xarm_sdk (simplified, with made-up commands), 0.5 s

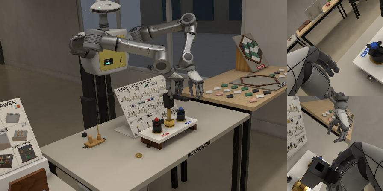R 700 -35 247, 0 0 -100, -2 100 0, 29, tips 15 27 134, 26 73 135, 8 74 135, -11 47 60. L 640 215 172, 0 0 -100, -97 26 0, 46, tips 14 -20 134, 26 -82 136, 7 -82 135, -11 -44 71. Base. Camera 1692 -1121 717, -72 63 -30, 67 74 -6
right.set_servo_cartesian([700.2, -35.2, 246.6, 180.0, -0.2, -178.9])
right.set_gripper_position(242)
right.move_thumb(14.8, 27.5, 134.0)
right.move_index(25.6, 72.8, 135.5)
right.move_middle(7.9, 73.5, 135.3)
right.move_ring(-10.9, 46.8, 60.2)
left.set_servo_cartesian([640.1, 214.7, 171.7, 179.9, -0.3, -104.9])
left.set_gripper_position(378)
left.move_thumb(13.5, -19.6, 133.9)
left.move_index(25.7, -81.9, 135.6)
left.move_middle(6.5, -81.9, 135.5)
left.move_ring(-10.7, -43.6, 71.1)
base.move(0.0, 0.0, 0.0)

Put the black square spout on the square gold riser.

right.set_servo_cartesian([699.6, -34.6, 191.5, 180.0, -0.3, -178.9])
right.set_gripper_position(122)
right.move_thumb(19.8, 67.5, 117.0)
right.move_index(23.0, 51.1, 128.3)
right.move_middle(6.3, 53.4, 127.2)
right.move_ring(-10.9, 46.9, 60.2)
left.set_servo_cartesian([639.9, 214.6, 171.8, 179.9, -0.2, -104.9])
left.set_gripper_position(382)
left.move_thumb(13.9, -19.1, 133.9)
left.move_index(25.7, -81.6, 135.5)
left.move_middle(6.5, -81.8, 135.5)
left.move_ring(-10.8, -43.6, 71.2)
